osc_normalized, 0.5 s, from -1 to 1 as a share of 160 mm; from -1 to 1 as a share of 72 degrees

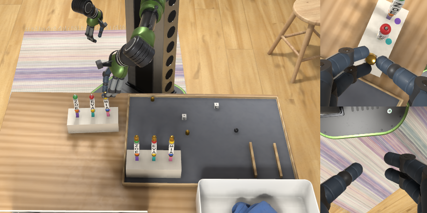R 73 -199 641, 0 -1 -100, 100 0 0, 27, tips 0 -23 145, 12 22 147, -12 22 147. L 561 360 985, 37 -20 -90, -47 -88 0, 6, tips 0 11 145, 12 -14 147, -12 -9 146. Base. Camera 1330 1182 2102, -54 -42 -73, -63 78 2

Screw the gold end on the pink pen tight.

[0.000, 0.000, 0.000, 0.000, 0.000, 0.000, 0.57, 0.000, 0.000, 0.000, 0.000, 0.000, 0.000, 0.000, 0.000, 0.000, -0.001, 0.003, -0.003, 0.000, 0.000, 0.000, 0.72, 0.000, 0.025, 0.005, 0.000, -0.008, 0.001, 0.000, -0.029, 0.005, 0.000, 0.000, 0.000]
